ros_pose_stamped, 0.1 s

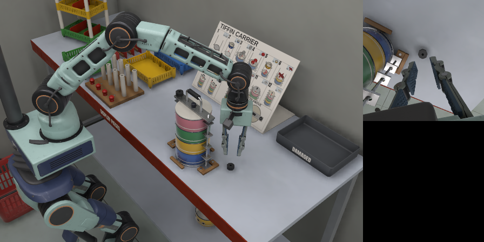R 424 -455 98, 1 0 -100, 68 -73 0, 31. Base. Camera -319 -1124 1011, 48 61 -63, 78 -62 0
pose: {position: {x: 0.4236, y: -0.4550, z: 0.0981}, orientation: {x: 0.931, y: 0.366, z: 0.004, w: 0.001}}
gripper: {position: 0.0311}
base: {forward: 0.0000, left: 0.0000, turn_left: 0.000}

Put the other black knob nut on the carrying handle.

pose: {position: {x: 0.4240, y: -0.4561, z: 0.0686}, orientation: {x: 0.907, y: 0.421, z: 0.005, w: 0.002}}
base: {forward: 0.0000, left: 0.0002, turn_left: 0.000}
